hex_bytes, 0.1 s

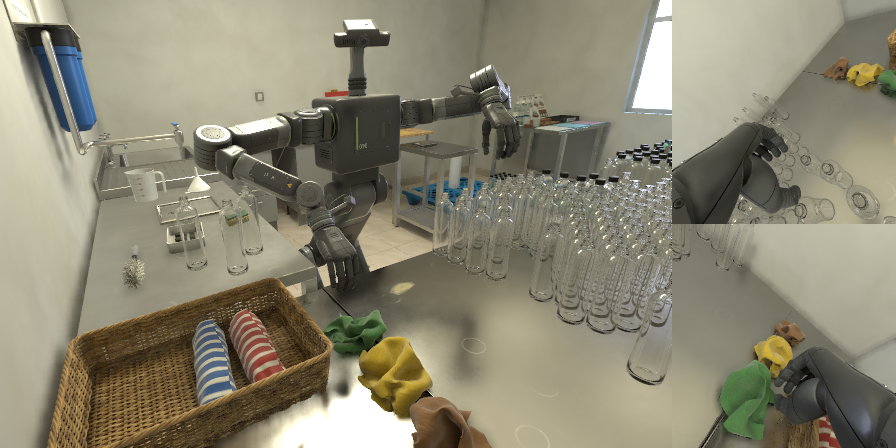R 5 457 744, 6 99 -8, 53 -10 -84, 8, tips 14 36 123, 23 59 126, 3 58 125, -12 57 122, -27 60 109. L 449 221 1043, 0 100 0, -21 0 98, 51, tips 15 -14 124, 21 -80 125, 4 -80 125, -13 -81 122, -27 -83 110. Base. Camera 604, -2 38 93, 100 4 0

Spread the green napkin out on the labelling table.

7F57FB8218127EB8DDD288047E88047FD8188028018177FF80081C8007FF81A80080080080080080080076B800800800800800800800800800800800800800800800800800800
